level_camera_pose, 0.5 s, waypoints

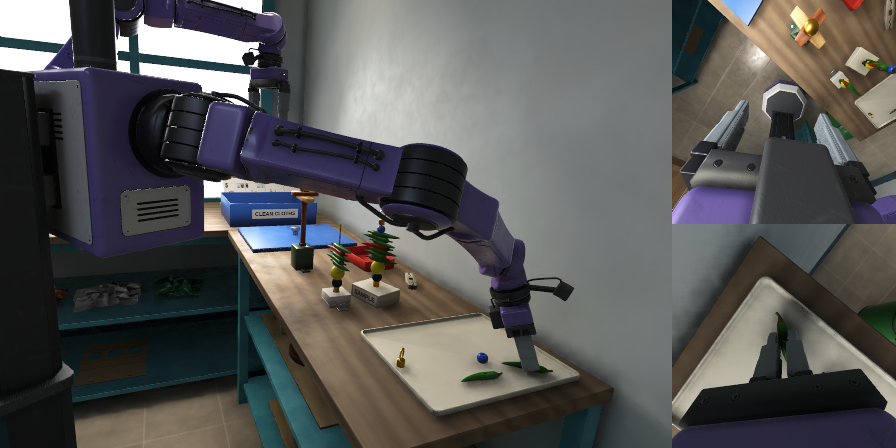R 391 404 688, 36 93 -12, -32 0 -95, 13. L -182 -18 1119, 0 100 0, 81 0 -58, 94. Base. Camera 426, 1 23 97, 100 -6 0
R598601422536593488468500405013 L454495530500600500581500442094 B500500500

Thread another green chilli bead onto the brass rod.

R590588429535593487465500406008
